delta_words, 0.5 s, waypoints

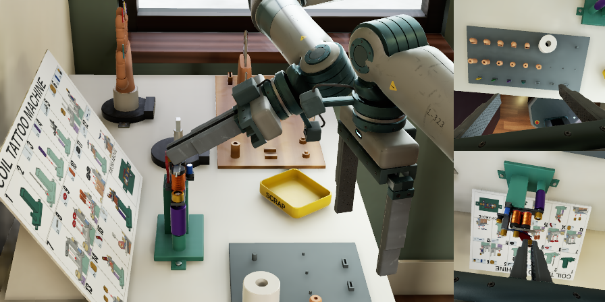R -69 584 998, -86 51 -4, 4 -1 -100, 8. L 188 590 803, 0 100 0, -26 0 97, 128. Base. Camera 767, 1 50 86, 100 -1 0

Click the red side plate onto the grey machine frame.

R left 2 down 12 away 4 tipaway 0 close 3 L away 1 tipaway 0 B500500500
